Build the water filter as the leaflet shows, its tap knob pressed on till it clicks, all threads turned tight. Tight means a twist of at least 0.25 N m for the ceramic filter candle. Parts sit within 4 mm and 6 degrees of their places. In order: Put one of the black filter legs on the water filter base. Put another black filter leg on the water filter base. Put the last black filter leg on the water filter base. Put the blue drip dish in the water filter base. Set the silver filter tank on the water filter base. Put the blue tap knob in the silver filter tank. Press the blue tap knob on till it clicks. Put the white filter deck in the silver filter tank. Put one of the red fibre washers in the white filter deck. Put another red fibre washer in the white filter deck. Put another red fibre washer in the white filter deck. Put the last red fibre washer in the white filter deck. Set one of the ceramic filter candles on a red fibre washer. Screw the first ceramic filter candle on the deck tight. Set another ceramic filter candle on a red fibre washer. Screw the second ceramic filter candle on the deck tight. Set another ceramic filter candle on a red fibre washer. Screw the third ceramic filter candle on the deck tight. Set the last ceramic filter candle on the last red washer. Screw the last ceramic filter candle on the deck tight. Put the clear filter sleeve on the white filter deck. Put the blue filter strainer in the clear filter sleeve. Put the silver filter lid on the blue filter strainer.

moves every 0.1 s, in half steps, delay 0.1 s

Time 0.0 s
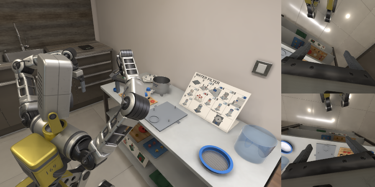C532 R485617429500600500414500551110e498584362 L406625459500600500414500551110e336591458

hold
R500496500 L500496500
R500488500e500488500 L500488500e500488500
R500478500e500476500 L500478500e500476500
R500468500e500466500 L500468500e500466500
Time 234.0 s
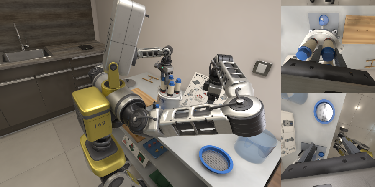C532 R583610397500600500456500410088e567564328 L544627489501600500458501591039e477588513

L500502500498500499511
hold
L500502500500498500500
hold
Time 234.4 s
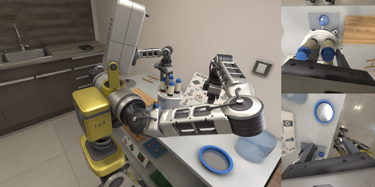C532 R583610397500600500456500410088e567564328 L544627490501600499458501591050e477588513

L501498498500492500500
L500498500500450500500e498488499
L500500500500406500500
L500500500500386500500
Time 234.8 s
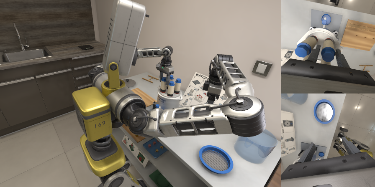C532 R583610397500600500456500410088e567564328 L544627489501600500436501576050e477587513

L500500500500384500500
L500500500500384500500
L500500500500382500500
L502500501500382500500
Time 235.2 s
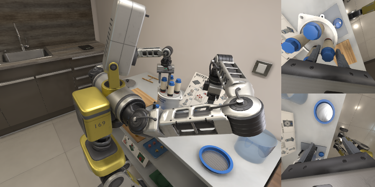C532 R583610397500600500456500410088e567564328 L544627489501600500400501498050e477586513

L502500501498382499500e501490498
L500500500498382499500
L498500499499382502500
L500500500499384502500
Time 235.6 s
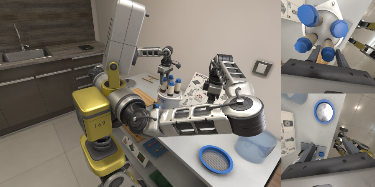C532 R583610397500600500456500410088e567564328 L545627489501600500440501420050e477584512

L500500500500384500500e499486497
L500500500500382500500
L499500502500382500500
L499500502500382500500
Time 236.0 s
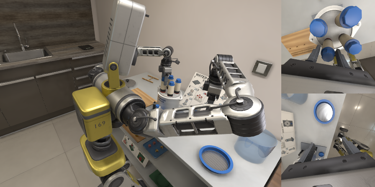C532 R583610397500600500456500410088e567564328 L545627489500600500525500403050e477582512

L500500500499382502500
L500500500499384502500
L500500500500384500500
L500500500500382500500e497486498
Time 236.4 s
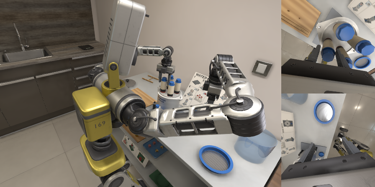C532 R583610397500600500456500410088e567564328 L545627490499600499586500449050e477580512

L500500500499390502500
L500500500500432500500
hold
hold
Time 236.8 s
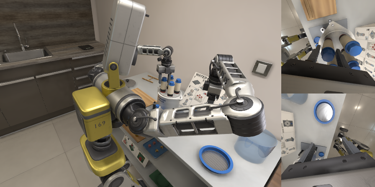C532 R583610397500600500456500410088e567564328 L544627490500600499598500521050e476578511

hold
L500500500499500502460
L500500500499500502460
L500500500500500500460
L500500500500500500490
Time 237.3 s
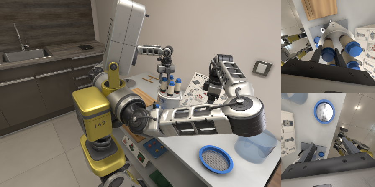C532 R583610397500600500456500410088e567564328 L544627490499600499598501521039e476578511

L500500500500528500490
L500500500501574498490
L500500500501606498500
L500500500501616498500
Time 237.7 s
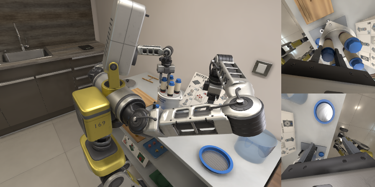C532 R583610397500600500456500410088e567564328 L544627490499600499600501505039e476579512

L501500498501618498500e502506501
L501500498501618498500
L500500500499618497500
L500500500499616497500
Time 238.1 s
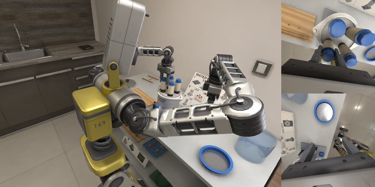C532 R583610397500600500456500410088e567564328 L545627490499600500559501419039e477581512

L500500500499616497500
L500500500498618499500
L500500500498618499500e499506502
L500500500498618499500
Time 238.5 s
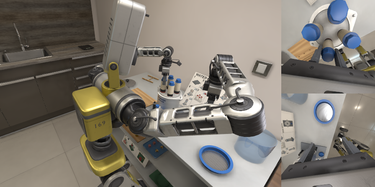C532 R583610397500600500456500410088e567564328 L545627490500600501473501404039e477583512

L500500500498616499500
L500500500498616499500
L500500500498618499500
L500500500498618499500
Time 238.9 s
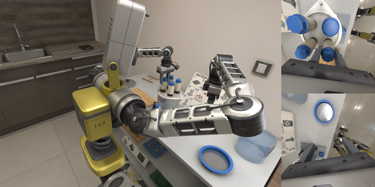C532 R583610397500600500456500410088e567564328 L545627489500600501413501450039e477585513

L500500500498618499500e499504502
L500500500500618500500
L500500500500616500500
L500500500500616500500
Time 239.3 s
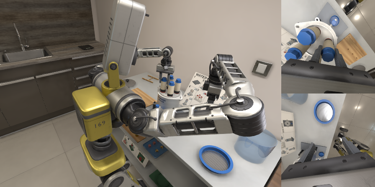C532 R583610397500600500456500410088e567564328 L544627489501600500412501547039e477586513

L500500500500618500500
L500500500498618499500
L500500500498590499500
L500500500500544500500
